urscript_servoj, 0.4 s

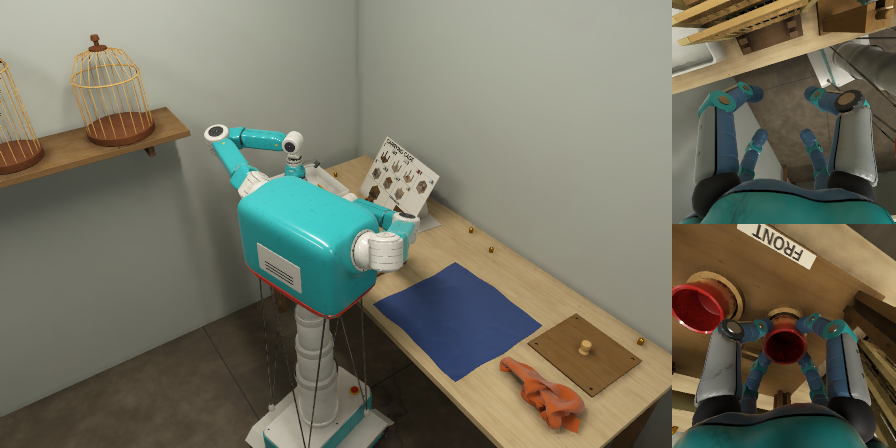R joints 73 -5 -78 70 67 -85 34, 343 120 54, 1 -1 -100, 57 82 0, 38, tips 0 -25 123, 25 0 123, 0 26 123, -25 0 122. L joints 53 94 -38 142 -75 90 -12, 277 333 271, 0 1 -100, 24 -97 0, 59, tips 0 36 123, 37 0 123, 0 -36 123, -36 0 123. Torso joints 496. Base. Camera -884 -936 1353, 60 55 -59, 66 -75 -2
servoj([1.2654, -0.0879, -1.3597, 1.2282, 1.1741, -1.4775, 0.5881]) # right
rq_move(179) # right
set_thumb([0.000, -0.025, 0.123]) # right
set_index([0.025, 0.000, 0.123]) # right
set_middle([0.000, 0.026, 0.123]) # right
set_ring([-0.025, 0.000, 0.122]) # right
servoj([0.9221, 1.6456, -0.6601, 2.4800, -1.3158, 1.5754, -0.2181]) # left
rq_move(135) # left
set_thumb([0.000, 0.036, 0.123]) # left
set_index([0.037, 0.000, 0.123]) # left
set_middle([0.000, -0.036, 0.123]) # left
set_ring([-0.036, 0.000, 0.123]) # left
set_torso([0.496])
set_base([0.000, 0.000, 0.0000])

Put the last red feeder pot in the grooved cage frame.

servoj([1.2613, -0.0879, -1.3628, 1.2296, 1.1746, -1.4771, 0.5888]) # right
rq_move(209) # right
set_thumb([0.000, -0.012, 0.119]) # right
set_index([0.007, 0.000, 0.116]) # right
set_middle([0.003, 0.010, 0.117]) # right
set_ring([-0.010, 0.000, 0.116]) # right
set_middle([0.000, -0.037, 0.123]) # left
set_ring([-0.037, 0.000, 0.123]) # left
set_base([0.000, 0.000, 0.0004])
